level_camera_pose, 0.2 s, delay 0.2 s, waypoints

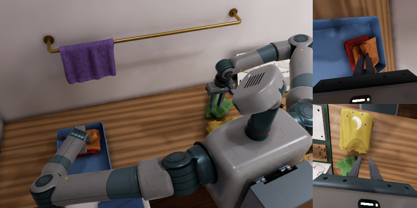R 301 1095 1010, -2 100 5, -97 0 -26, 30. L -379 1226 880, -14 84 53, -11 -54 83, 8. Base. Camera 2099, 0 73 68, 100 0 0
R575774503498600505403500474030 L405806470486584553489446583008 B500500500

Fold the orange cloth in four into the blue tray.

L405807470486583554489445583006
